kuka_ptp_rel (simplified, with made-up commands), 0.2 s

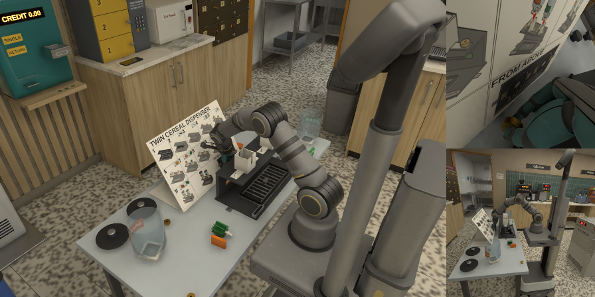R joints 7 42 -9 89 -21 47 79, 502 -165 40, -14 26 -96, 14 -95 -28, 1, tips 13 29 104, 13 50 105, 6 37 54. Torso joints 476. Base. Camera -108 693 887, 49 -66 -57, -81 -59 -1

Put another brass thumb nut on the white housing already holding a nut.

PTP_REL {A1 0.06, A2 -1.28, A3 0.05, A4 -0.40, A5 0.26, A6 1.55, A7 -0.77}
GRIP(0.0)
SET_middle({middle_x 0.0, middle_y 0.6, middle_z -1.5})
